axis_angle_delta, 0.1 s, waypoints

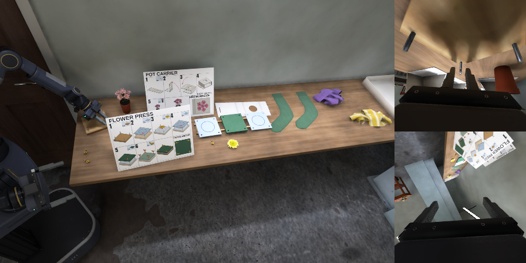R 237 -389 384, 96 -22 -19, 28 90 33, 110. L 585 20 51, 33 -58 -75, 87 50 1, 24. Base. Camera 234 -914 1172, 49 36 -79, 68 -72 9

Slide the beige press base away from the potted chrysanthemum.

right position: 0.0 0.0 0.0; rotation: -0.16 -0.99 -0.04 0.1
left position: 0.2 -0.3 -0.4; rotation: -0.77 0.54 0.32 0.6
